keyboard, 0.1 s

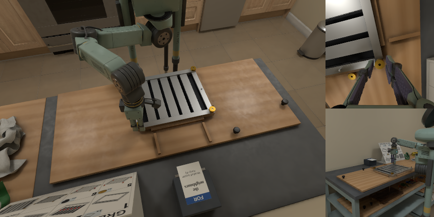R -96 608 336, 0 100 0, 1 0 -100, 31. Base. Camera 1556, -1 84 55, 100 1 0

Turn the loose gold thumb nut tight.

> q12
